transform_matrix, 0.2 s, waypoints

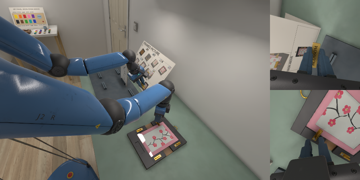R 622 -188 51, 0 0 -100, -84 -53 0, 19. L 692 22 133, 40 -12 -91, -90 13 -42, 17. Base. Camera 215 -399 624, 54 54 -65, 74 -67 5
right matrix: 0.535 -0.845 0.004 0.622 -0.845 -0.535 0.001 -0.188 0.002 -0.004 -1.000 0.051; gripper: 0.019
left matrix: -0.172 -0.899 0.403 0.692 -0.983 0.132 -0.124 0.022 0.058 -0.418 -0.907 0.133; gripper: 0.017
base: 0.000 0.000 0.000

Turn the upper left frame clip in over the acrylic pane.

right matrix: 0.781 -0.625 0.004 0.616 -0.625 -0.781 0.002 -0.187 0.001 -0.004 -1.000 0.051
left matrix: -0.172 -0.899 0.404 0.691 -0.983 0.132 -0.124 0.022 0.058 -0.418 -0.906 0.133; gripper: 0.000
